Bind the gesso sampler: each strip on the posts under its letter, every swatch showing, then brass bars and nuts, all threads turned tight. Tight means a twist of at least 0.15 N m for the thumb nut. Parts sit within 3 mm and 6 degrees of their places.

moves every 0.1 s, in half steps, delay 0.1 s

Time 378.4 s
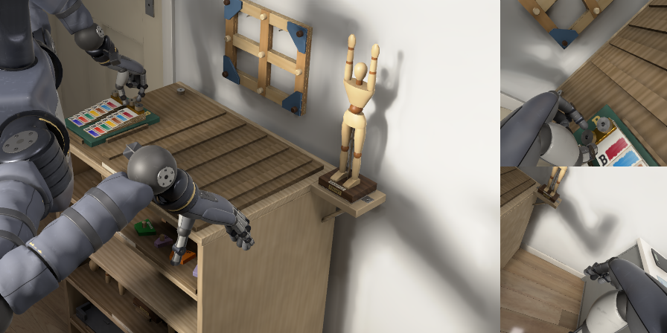C532 R489714529500600500584500554096t515488623i521606624m504606625r487607622l472604602e414693465 L431758748501600500431500428014t516474625i516434625m507455563r490457556l478458551e374641724

L497502503500390500500m500501503r500501502e578496510
L496502501501392502500l500500501
L495502497501424502500i500499500m500501503r500501502l500500501
L497500497501468502500r500500503l500500503
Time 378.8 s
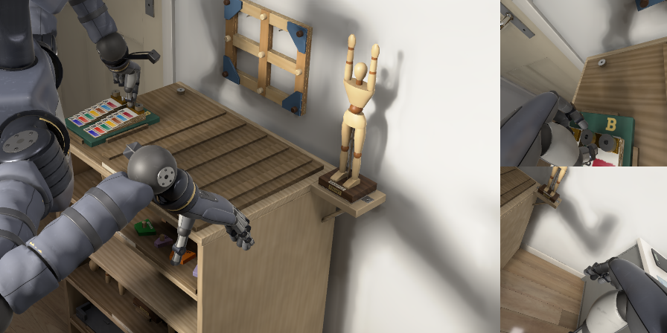C532 R489714530500600500584500554096t515488623i521606624m504606625r487607622l472604602e413693465 L430758748500600500497500400014t516474625i516434625m507456566r490458558l478459552e387642727

L499500502500492500500m500501503r500500504l501502505e508500500
Lt499500500m500501504r500500504
Lr500500503l500500502
L502498499t499498500i499501500m499499505r500502504l501500503
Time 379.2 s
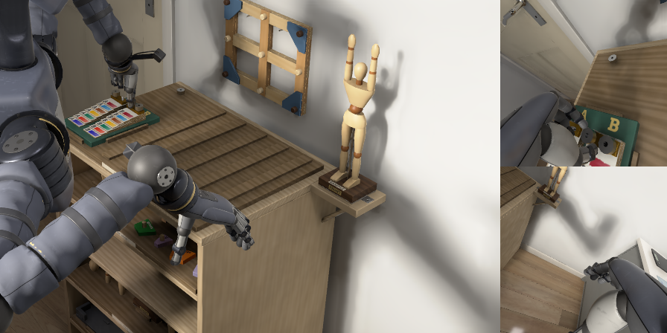C532 R489714530500600500584500554096t515488623i521606624m504606625r487607622l472604602e414693465 L430758748500600500500500400013t515474625i516433625m507458571r490458563l478460557e388642727

Lt500494500i500504500
L500500500500502500500
Lt500497500i500505500r500500501
L501500502500502500500t500500499i500505500
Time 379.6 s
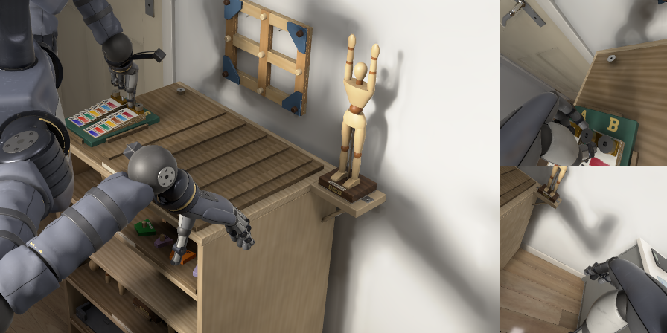C532 R489714530500600500584500554096t515488623i521606624m504606625r487607622l472604602e414693465 L430758748500600500499500400009t515470625i515436626m506457574r490460566l479461559e388642726

Lt500493498i500505499
L500500500500502500500t501485496i502511496m500500497r500500498l500500498
L500500500500534500500t502478493i503517493r500500497
L502500501500578500500t502478493i503517493m500500497r500500497l500500497
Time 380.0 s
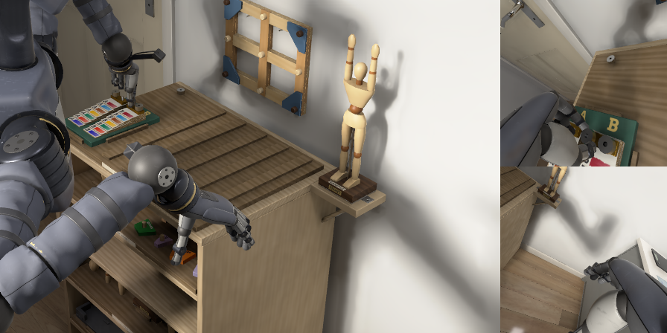C532 R489714530500600500584500554096t515488623i521606624m504606625r487607622l472604602e414693465 L431758748500600500481500402007t515470624i516439625m506456572r490460564l479460558e386642726

L502498501500604500500m500500497r500500497e440488486
L502498501499610498500i503516494m500500497r500500497l501499498
L502498501499610498500m500500497r500500497l501499498
L502498501502610499500m500500497r500500497l500499498
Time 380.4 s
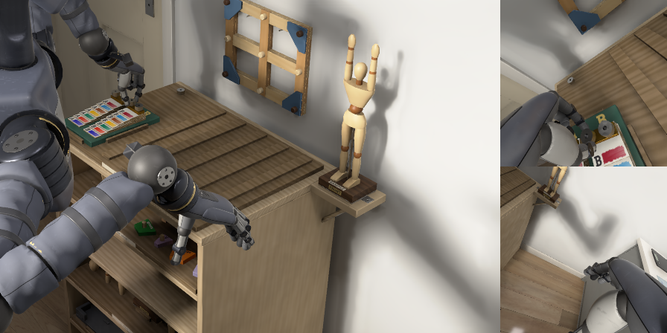C532 R489714530500600500584500554096t515488623i521606624m504606625r487607622l472604602e414693465 L431758748500600499415500447007t515469625i516439625m506456568r490460560l479460555e370643724

L502500499502610499500
L502500499500608500500m500500497r500499497l500500498
L502500499500578500500
L502500501499534498500m500500497l500499498e481536506
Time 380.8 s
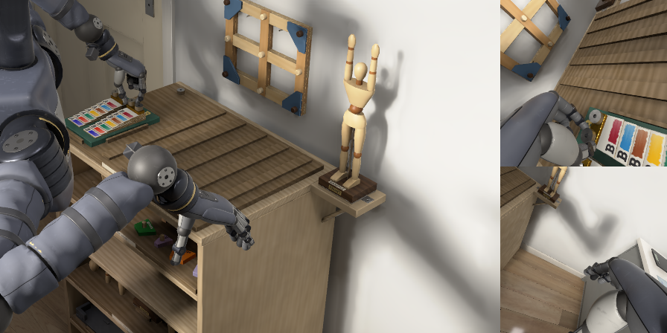C532 R488714530500600500584500554096t515488623i521606624m504606625r487607622l472604602e413693465 L431758748500600501400500508007t516469624i516438625m506456565r491459557l479459553e355657726

L502498499
L502498499m500499498r499499499l500499499
Lt501482494i502516495
Lt501492498i501507498
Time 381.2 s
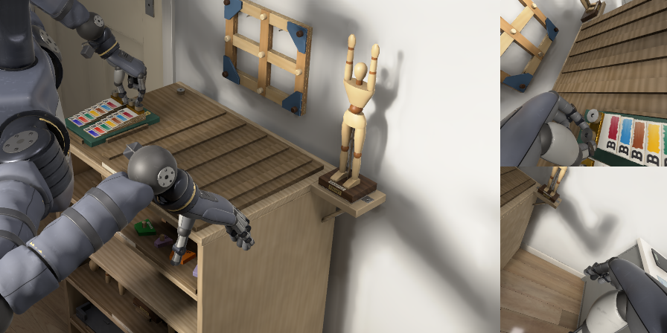C532 R489714530500600500584500554096t515488623i521606624m504606625r487607622l472604602e414693465 L431758748500600500401500511007t516469624i516438625m506455563r490458556l478458551e354659726

L502500499500496500500t500501500i500499500m500501501r501501501
L502500499500466500500t500502500i500498500
L500500500500426500500t500502500i500497500
L502498499500402500500t500502500i500497500
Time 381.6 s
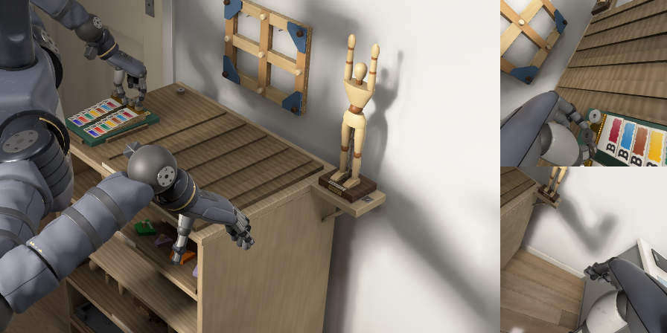C532 R489714530500600500584500554096t515488623i521606624m504606625r487607622l472604602e414693465 L431758748500600500401500484011t515472625i516435625m506456564r491459557l478458551e357652725

L502498499500394500500e593428496
L502500499500394500500i500500499
L499502502500392500500i500501500e591472505
L497502503500390500500
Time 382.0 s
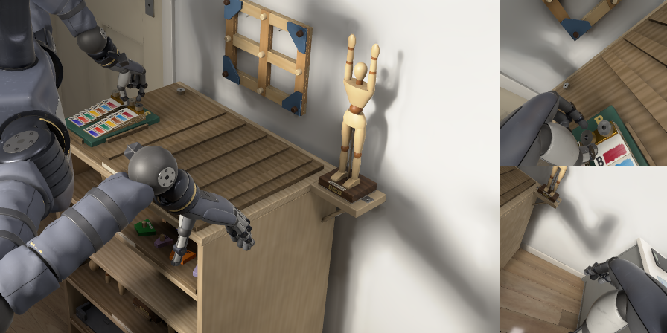C532 R489714530500600500584500554096t515488623i521606624m504606625r487607622l472604602e414693465 L431758748501600500443500418014t515474625i516434625m506456564r491460557l478458551e377641724

L496500501501390502500e569510515
L498500499501414502500
L498500499501458502500t500501500m500500502r500500501l500501501
L498500501i500499500m500500506r500501503l500502503
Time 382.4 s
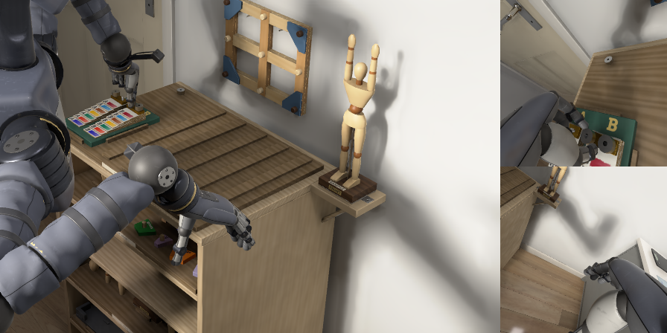C532 R489714530500600500584500554096t515488623i521606624m504606625r487607622l472604602e414693465 L430758748500600500500500400013t516474625i516435625m506456564r491460557l478458552e387643727

Lm500500506r499499505l501503504
Li499498500m500500507r499500504l501501505
Lt499493499i499504500m500500506r499500506l500501505
Ll500500504
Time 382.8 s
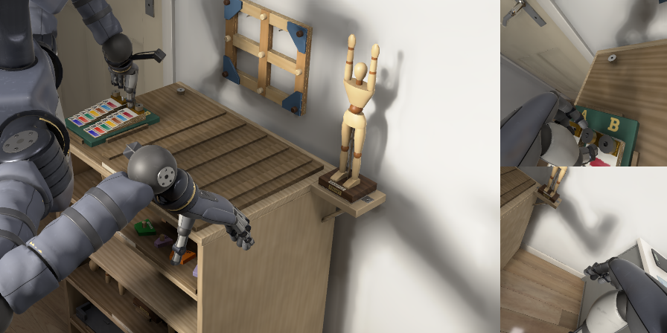C532 R489714530500600500584500554096t515488623i521606624m504606625r487607622l472604602e414693465 L430758748500600500500500400013t515473625i515433625m506457573r490460563l479461557e387643727

Lt500494500i500505500
L500500500500502500500t500501500i500505500
Lt501494498i501507498m500500499r500500499
L500500500500502500500t501486495i502513495m500500497r500500497l501500497
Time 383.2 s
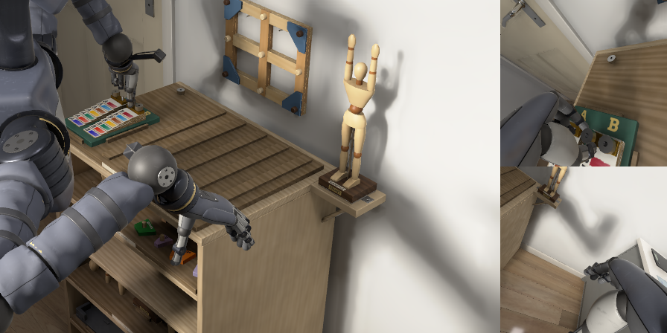C532 R489714530500600500584500554096t515488623i521606624m504606625r487607622l472604602e414693465 L430758748500600500499500400008t515471624i515438625m506457574r490460565l479461559e387643727

L501500502499526498500t501485495e493490492
L502500501499570498500t501491498i501507498m500500497r500500497
L502498501500600500500t501490497m500500497r500500497l501500497
L502498501500608500500t501487497i501509498m500500497
